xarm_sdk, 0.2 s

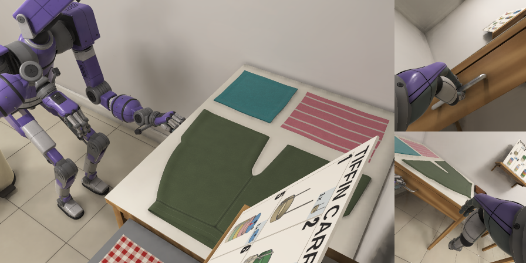R 466 -167 917, 18 0 -98, 98 1 18, 73, tips 15 3 125, 21 91 125, 4 91 125, -12 91 122. L 657 152 731, 92 0 -38, -38 0 -92, 0, tips 16 -42 123, 21 -51 125, 4 -49 122, -12 -52 120. Base. Camera 1340 -688 1744, -43 59 -68, 82 57 -3
right.set_servo_cartesian([466.3, -167.4, 916.8, 169.9, 0.1, 90.3])
right.set_gripper_position(645)
right.move_thumb(14.9, 2.9, 124.6)
right.move_index(20.7, 90.9, 125.3)
right.move_middle(4.1, 90.7, 125.2)
right.move_ring(-12.3, 91.2, 121.6)
left.set_servo_cartesian([656.9, 152.1, 730.8, -112.5, -0.2, -90.1])
left.set_gripper_position(0)
left.move_thumb(15.5, -42.2, 122.7)
left.move_index(20.7, -51.1, 125.2)
left.move_middle(4.0, -49.5, 122.1)
left.move_ring(-12.2, -52.2, 120.1)
base.move(0.0, 0.0, 0.0)

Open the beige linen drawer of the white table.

right.set_servo_cartesian([465.7, -167.4, 917.1, 169.9, 0.1, 90.3])
right.set_gripper_position(647)
right.move_thumb(15.1, 2.6, 124.6)
right.move_middle(4.1, 90.4, 125.2)
right.move_ring(-12.4, 91.0, 121.6)
left.set_servo_cartesian([648.7, 152.5, 731.8, -112.2, -0.1, -90.1])
left.move_thumb(18.6, -65.8, 111.1)
left.move_index(18.7, -31.0, 115.1)
left.move_middle(5.0, -46.7, 120.9)
left.move_ring(-12.0, -50.9, 119.5)
base.move(0.1, 0.1, 0.0)
